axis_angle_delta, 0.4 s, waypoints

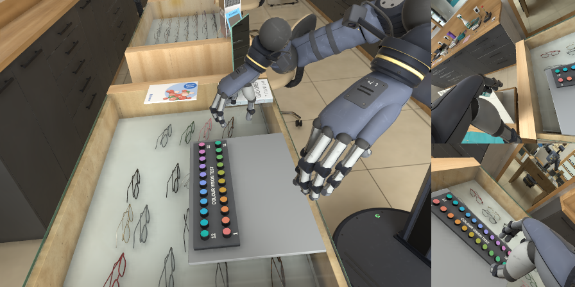R 556 -258 978, 2 0 -100, 97 -23 2, 53, tips 15 13 125, 24 81 126, 6 81 125, -9 40 66, -21 39 60. L 600 112 1116, 0 0 -100, -100 0 0, 96, tips 15 12 123, 21 -106 124, 4 -106 125, -13 -107 122, -28 -104 102. Base. Camera 886 356 1435, -32 -73 -61, -88 46 -9

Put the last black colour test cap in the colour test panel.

right position: -0.3 0.1 0.3; rotation: 0.14 0.98 0.13 0.4; gripper: 5.6; thumb: 0.0 -0.2 0.0; index: 0.0 0.1 0.0; middle: 0.0 0.1 0.0; little: 0.0 0.0 0.0
left position: 0.0 0.0 0.0
base: 0.0 0.0 0.0
